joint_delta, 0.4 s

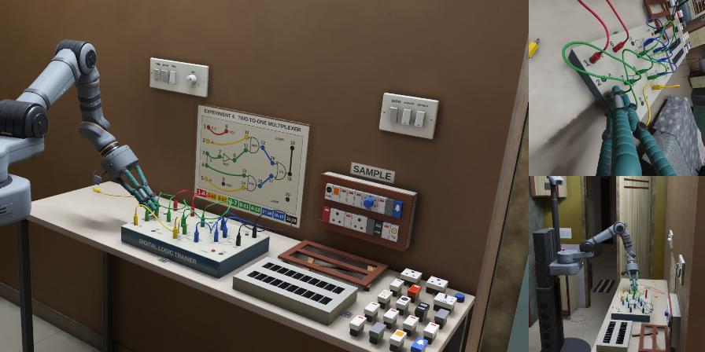R joints -14 -2 54 111 -85 54 52, 584 -67 81, 13 -67 -73, 19 -70 69, 15. Torso joints 773. Base. Camera -688 -1132 682, 84 46 -28, 49 -87 7

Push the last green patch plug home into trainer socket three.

R523524445519578409427515 B500500500
